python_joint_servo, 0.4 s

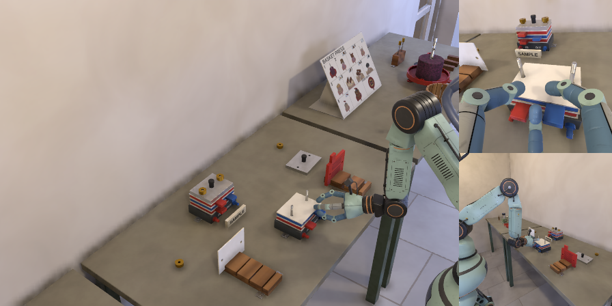R joints 19 43 137 -38 -78 125, 510 -22 108, 90 33 -29, 11 -81 -57, 31, tips 0 -24 146, 20 11 146, -20 12 147. Torso joints 308. Base. Camera -99 1203 1269, 52 -64 -57, -78 -62 -2
arm.servo_j([0.326, 0.748, 2.383, -0.668, -1.357, 2.189])
arm.gripper.move(0.031)
arm.move_thumb(0.000, -0.024, 0.146)
arm.move_index(0.020, 0.011, 0.146)
arm.move_middle(-0.020, 0.012, 0.147)
torso.move(0.308)
base.move(0.000, 0.000, 0.000)

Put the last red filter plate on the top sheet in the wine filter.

arm.servo_j([0.326, 0.462, 2.368, -0.620, -0.914, 2.173])
arm.gripper.move(0.048)
arm.move_thumb(0.000, -0.032, 0.146)
arm.move_index(0.028, 0.016, 0.146)
arm.move_middle(-0.028, 0.016, 0.147)
